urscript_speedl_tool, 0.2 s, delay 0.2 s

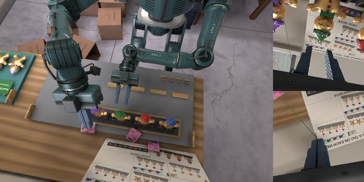R -141 439 63, 8 79 -61, 98 -17 -9, 1. L -59 570 171, -16 18 -97, 99 1 -16, 28. Base. Camera 746, 0 94 35, 100 -1 0

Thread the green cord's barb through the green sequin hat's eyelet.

speedl(in_tool([0.151, 0.036, 0.162, -0.02, 0.55, 0.15]), a=5) # right
rq_move(255) # right
speedl(in_tool([0.000, 0.000, 0.000, 0.00, 0.00, 0.00]), a=5) # left
rq_move(191) # left
set_base([0.000, 0.000, 0.00])
